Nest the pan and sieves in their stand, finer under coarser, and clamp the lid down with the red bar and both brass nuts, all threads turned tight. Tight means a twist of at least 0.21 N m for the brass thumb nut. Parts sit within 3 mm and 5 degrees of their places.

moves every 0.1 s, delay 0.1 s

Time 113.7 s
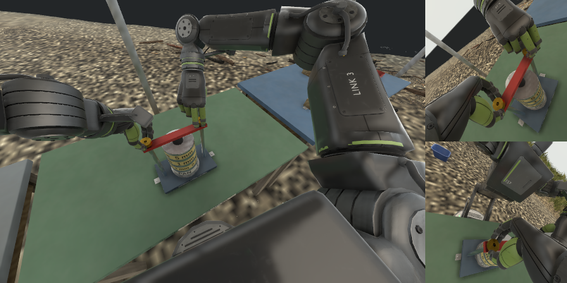C552 R490576336500600500491500400024t515528623i524567625m506566625r491540559l479539553e555522332 L452578313500600499491499400024t516473624i524434625m506434625r491460559l479460553e390502246 E478552

R501500499500538500500m500496499 L500499499500537500500t500487497i499509498m500507498l500499499e477531496
R500499499500537500500t501516496i498492498m500493498r499501499l500501499 L500499499500537500500t500483495i498511497m500508497r499499499l500499499e477541503
R500499499500536500500t502521493i498489497m500490496r499502499 L499499499501537501500t501481494m500509497
R500500499500538500500t502522493 L499499499501539501500t501482495m500508497r499499499
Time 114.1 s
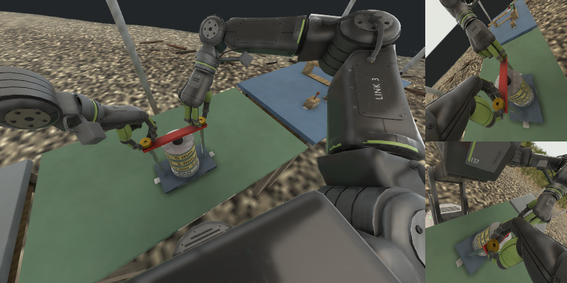C552 R490577336500600500439500421025t515527624i524567625m506566625r490541557l479541551e570524330 L452578313500600499440500420024t515473624i524434625m506433625r490459557l479459551e380515244 E478552

R500500499501540500500t502522493i498488497m500489496l500501500 L499499499500541501500t500483495i499510497r500499499
R500499499501542500500e525484482 L499500499500542500500
R500499499500542500500i499489497m500490497r500501500 L499500499500543500500t500484495r500498499
R500500499500543500500t502519494i499490497m500491497e511470478 L499499499500544500500t500485496i498509498m500507498
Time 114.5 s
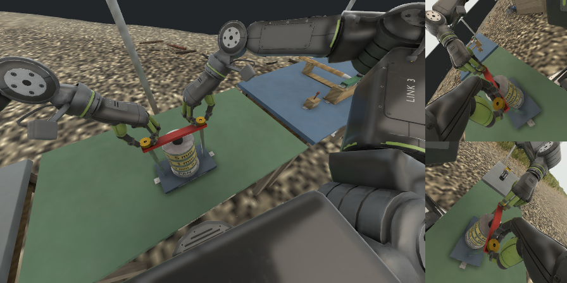C552 R490577336500600500405501468024t515527624i524566625m506566625r490542556l478542551e582520323 L451578313500600500406500467024t515472624i524434625m506433625r490458556l478459551e378528251 E478552

R500500498500540500500t502518495i499491497 L500500499500541500500
R500500498500535500500t502517496i498492498m499492498e491458476 L500499499501535501500e517506526
R499500498500533500500t502516496 L500499499501533501500
R500500498500533500500i498493499m500493498e473455474 L500500499500532501500t501486496e519502524
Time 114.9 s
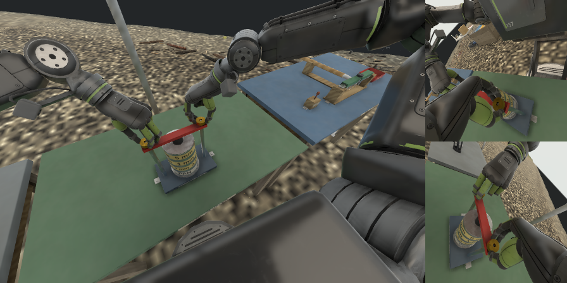C552 R490577336500600500403500525024t515527624i524566625m506566625r490543556l478542551e583506313 L452577313500600500403500526024t515472624i524434626m506433625r490457556l478459551e384534263 E478552

R500500498500531499500t502515496i499494498e475468481 L500500499500530500500t501487497i499508498m500506498
R500500499500530499500t503513497i499494498m500494498e478480489 L500500499500529500500t501488497i499507498
R500501499500529500500t503511497i499494498m500494498e483491497 L500500499500529501500t500490497i499506498m500504498
R500501499500533500500e483499507 L500500499500533501500t500492498i499505499m500503499
